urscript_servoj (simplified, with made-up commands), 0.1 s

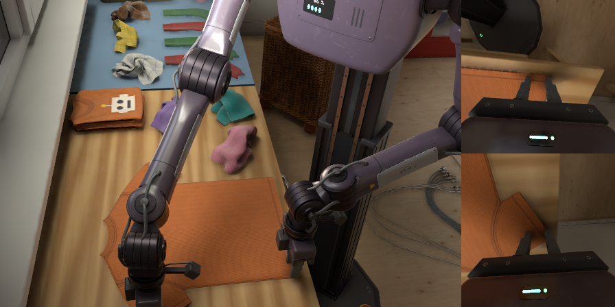R joints 39 -5 -20 24 -18 -60 80, 565 -102 774, 0 0 -100, 71 70 0, 28. L joints -15 11 -35 93 -1 -74 -8, 281 65 774, 0 -1 -100, 71 70 0, 29. Torso joints 891. Base. Camera 959 359 1717, -62 -44 -65, -59 80 3
right: servoj([0.6792, -0.0822, -0.3490, 0.4112, -0.3147, -1.0530, 1.3938])
right: rq_move(190)
left: servoj([-0.2660, 0.1937, -0.6178, 1.6226, -0.0120, -1.2911, -0.1375])
left: rq_move(187)
set_torso([0.891])
set_base([0.000, 0.000, 0.0000])

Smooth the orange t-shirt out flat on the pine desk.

right: servoj([0.6772, -0.0823, -0.3482, 0.4030, -0.3076, -1.0446, 1.3944])
right: rq_move(183)
left: servoj([-0.2642, 0.1940, -0.6197, 1.6163, -0.0108, -1.2864, -0.1369])
set_base([0.000, 0.000, -0.0001])
